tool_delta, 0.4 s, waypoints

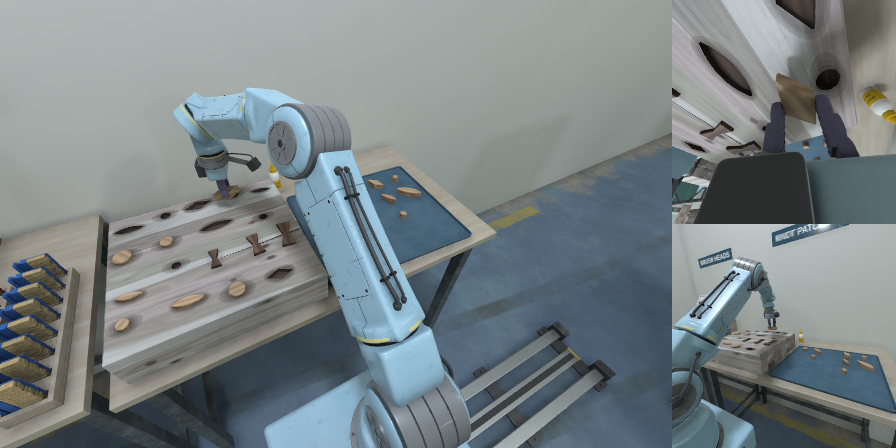R -284 474 591, -1 100 0, -19 0 98, 31. Base. Camera 629, 0 71 71, 100 0 0

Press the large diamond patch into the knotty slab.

R577510504500500504469
